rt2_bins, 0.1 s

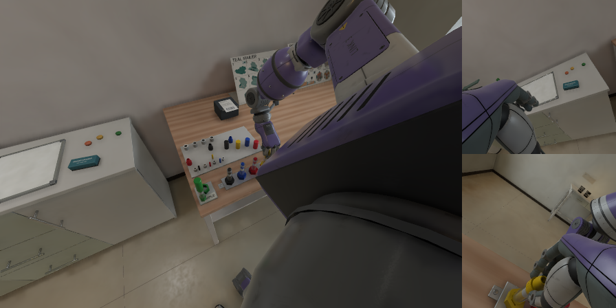R 287 -448 97, 0 0 -100, -93 38 0, 16, tips 15 31 124, 25 62 125, 6 61 125, -10 41 62. L 447 265 445, 0 0 -100, -100 0 0, 96, tips 15 12 123, 21 -106 124, 4 -106 125, -13 -107 122. Base. Head -45 50. Camera 104 -54 576, 45 -45 -77, -71 -71 0

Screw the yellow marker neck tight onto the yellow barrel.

0 128 128 128 128 128 116 252 128 128 128 128 128 128 128 128 128 128 128 127 128 128 128 128 128 128 0 128 128 128 128 128 128 128 128 128 128 128 128 128 128 128 128 128
